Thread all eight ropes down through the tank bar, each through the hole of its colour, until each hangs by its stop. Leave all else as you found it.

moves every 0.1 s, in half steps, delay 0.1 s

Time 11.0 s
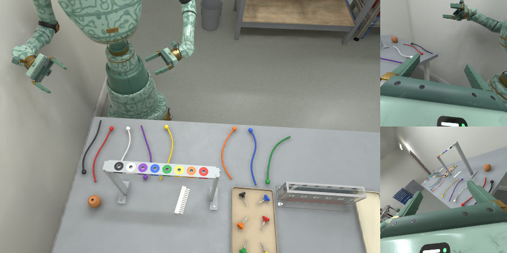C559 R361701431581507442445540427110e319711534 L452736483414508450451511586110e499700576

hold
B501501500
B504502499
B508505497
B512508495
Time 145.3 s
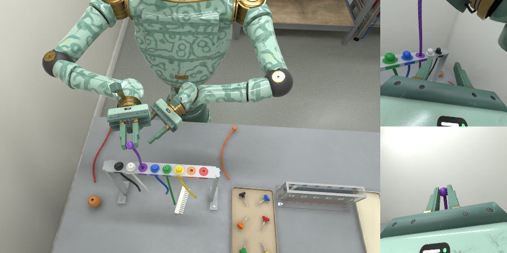C559 R462641322515477404401500484018e390653408 L464682353427518434432487572052e573654386

R501602504518502504500 L580544549561478529500e571540538
R500606503520504502500 L581546545564478531500e576538545
R499608504518504501500 L580550538566476530500e579528548
R500596506516502501500 L577550521566476530500e570516548
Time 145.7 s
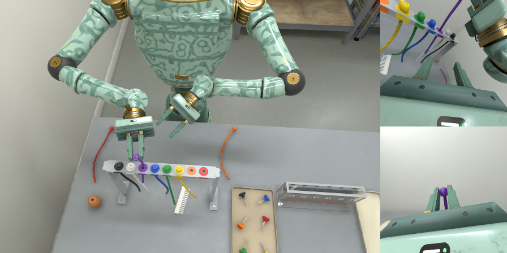C559 R462662322514490401401500486018e391660409 L480692363432532434430445546052e589662394

R502584507513500501500 L571548504564474531500e566506547
R500570508509500503500 L572548494561466529500
R499556510 L576548490560460524500
R499536507 L579548496558456523500
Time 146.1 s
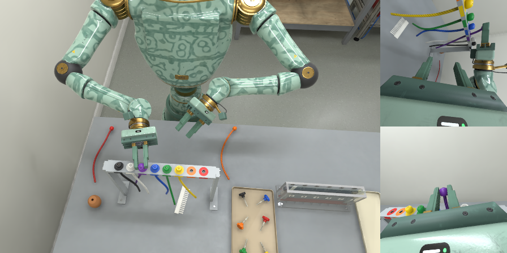C559 R462681324513500401401500487018e393667411 L497703365436547439442418498052e603665405

R499520504499500499512 L585548501557456522500
R500508503 L592550511557456522500
L598550519557456522500
L602546529557454522500
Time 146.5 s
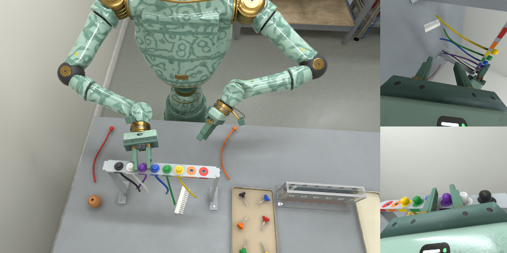C559 R462687325513499401401500487030e394670412 L515713366446562443467422447052e613663415

L607546536556452520500
L608546540551448519500
L610546545547444515500
L606548555546442513500
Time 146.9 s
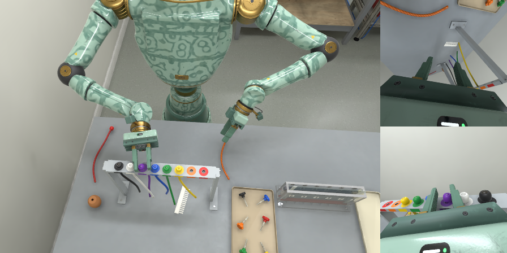C559 R462687325513499401401500487030e394670412 L538724373453575453505449414052e624657429

L596550565546442513500
L573556574543444511500
L544564578538446509500
L506572583534448508500
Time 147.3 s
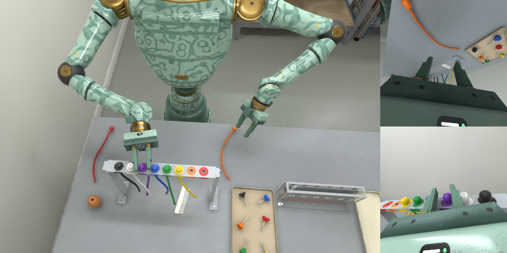C559 R462687325513499401401500487030e394670412 L559735387464585461548481414052e630650442

L476580585528454508500e487548488
L466578581516472504500
L472570570506490500500
L482552541
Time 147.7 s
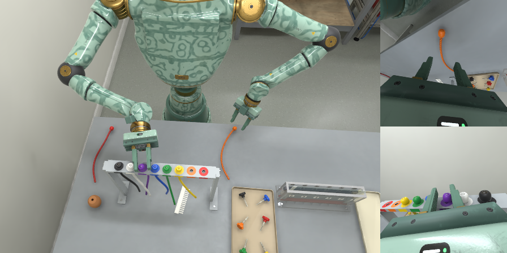C559 R462687324513499401401500487030e394670412 L556752404470590468573500431052e628659441

L492532511
L497514500
hold
hold
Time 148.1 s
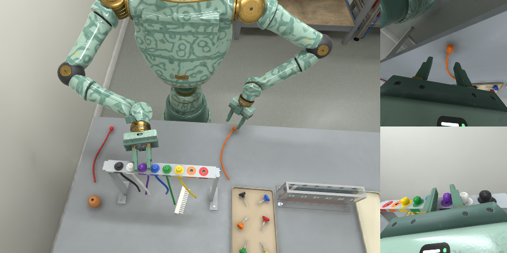C559 R462687324513499401401500487030e394670412 L554760410470590468573500432052e625666441

hold
R499496513500500500522
R498492526
R492488545501500499500
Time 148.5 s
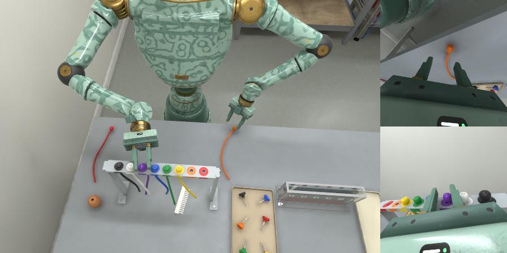C559 R462687325513499401401500487035e393670413 L554760410470590468573500432052e625666441

R488492564503502494500
R474500570508506477500e468516539
R465514571515512456500e470526549
R457526567522516440500
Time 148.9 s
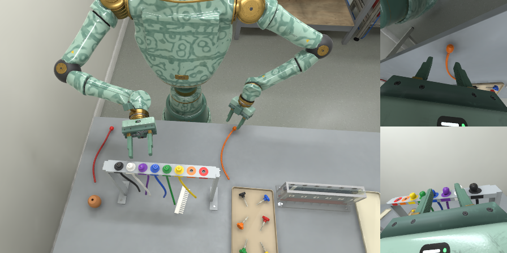C559 R459685338511502401401508489052e387672419 L554760410470590468573500432052e625666441

R453536563524518432500
R452542559524520429500
R453544552524520429500
R454544533526520430500e471506550
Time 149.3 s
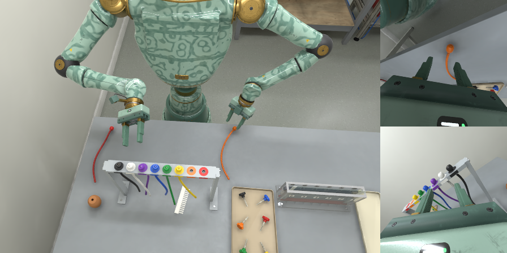C559 R449692351502516401416553507052e381679432 L554760410470590468573500432052e625666441

R454544516526520430500
R451546511524526432500
R448544517523532436500
R447544521520538439500
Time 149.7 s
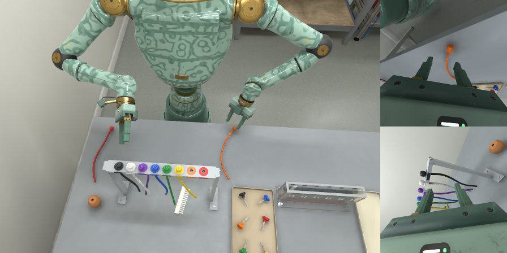C559 R439702357500534406456585531052e376680442 L554760410470590468573500432052e625666441

R447544524520544442500
R445544528522546443500e491504530
R444544529522546443500e485494530
R441544535520546442500e481486537
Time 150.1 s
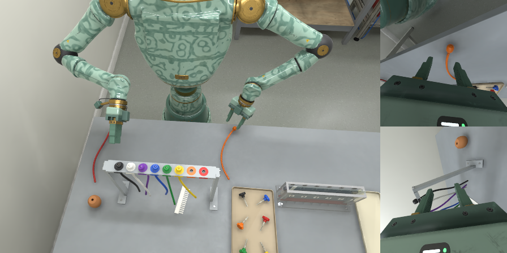C559 R427712362490550414509586550052e373682450 L554760410470590468573500432052e625666441

R440544542519546443500e477478541
R440542551519548446500e472470543
R440542556517550447500
R440542559516556452500
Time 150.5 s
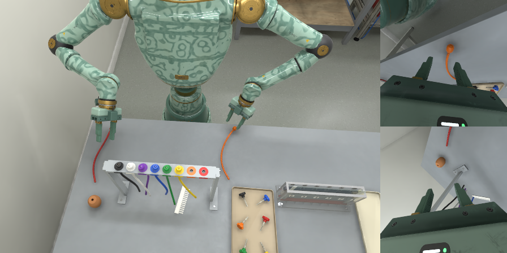C559 R414721371487567427560564548052e368677459 L554760410470590468573500432052e625666441

R440544562515560456500
R448544569513562460500
R453546577513564460500
R470554583512566462500
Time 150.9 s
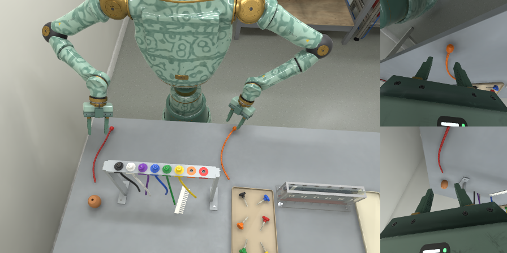C559 R402731384484579441593533518052e363670468 L554760410470590468573500432052e625666441

R486562587509568464500
R507570593508568469500
R523576592507562473500e519534535
R515578553503538483500
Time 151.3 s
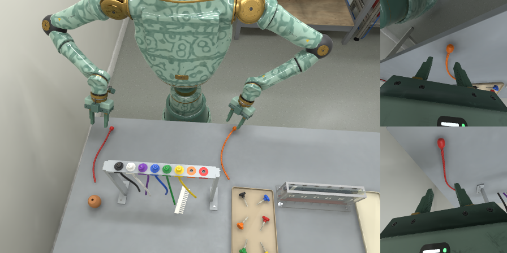C559 R398744403481588456595507471052e363669476 L554760410470590468573500432052e625666441

R502572510501514493500
R497552492
R498530493
R499514499
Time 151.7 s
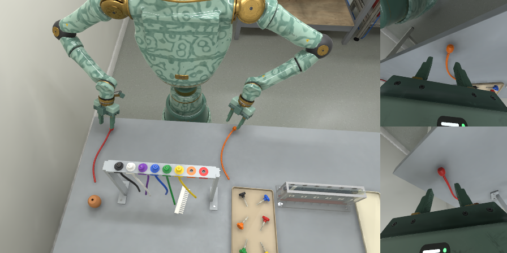C559 R400759409480590461589500454052e368677479 L554760410470590468573500432052e625666441

hold
hold
R500498500
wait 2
R503506503500494500484 L506508500500500500484
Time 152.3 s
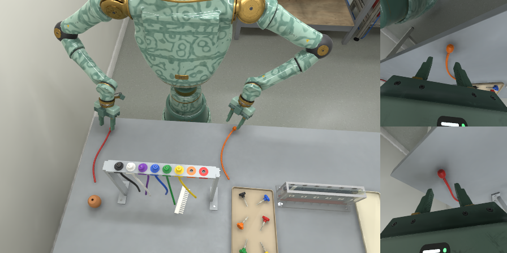C559 R399761409480590461589500455052e369678479 L554760410470590468573500432052e625666441

R506514506500488500500 L511516500
R506522508499482501500 L516524501
R509528511499478501500 L517530500499498501500
R506530508500486500500 L511532500
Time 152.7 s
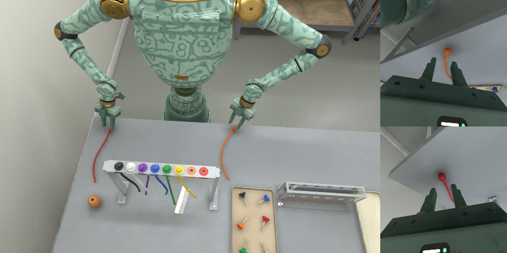C559 R400764410483590459593500462036e369678479 L556763410470590468573500432036e625666441

R504528504 L504528501
R501520501 L503518500
R500512500 L500510500
hold
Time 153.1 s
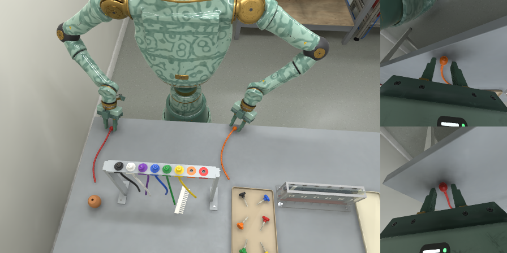C559 R401770411486590458595500468036e371681480 L558769410470590468574500433036e624669442

L500502500
hold
hold
R500500500
R500504500 L500502500
